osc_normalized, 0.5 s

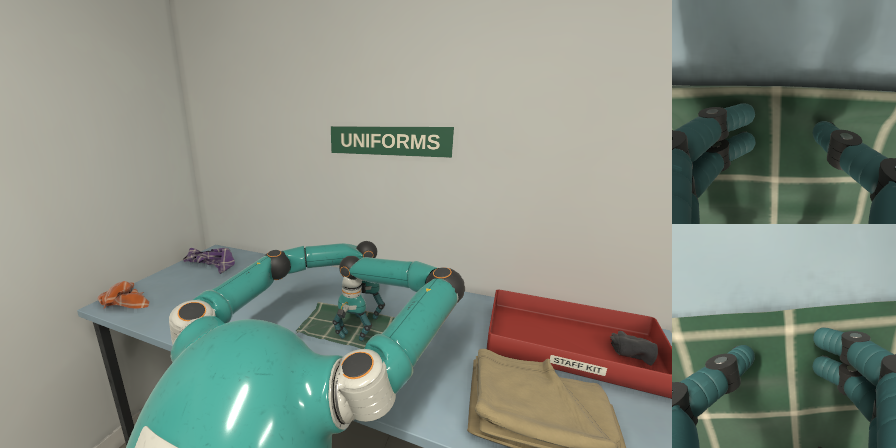R 475 -33 26, 0 0 -100, -3 100 0, 43, tips 0 -31 146, 12 29 147, -12 29 146. L 610 -27 24, 0 -1 -100, 4 -100 1, 42, tips 0 30 146, 12 -29 147, -12 -29 146. Base. Camera -437 -462 735, 84 44 -32, 46 -89 -3

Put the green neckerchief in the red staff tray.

[0.000, 0.000, -0.023, 0.000, 0.000, 0.000, 0.32, 0.000, 0.000, 0.000, 0.000, 0.000, 0.000, 0.000, 0.000, 0.000, 0.001, 0.001, -0.025, 0.000, 0.000, 0.000, 0.34, 0.000, 0.000, 0.000, 0.000, 0.000, 0.000, 0.000, 0.000, 0.000, 0.000, 0.000, 0.000]
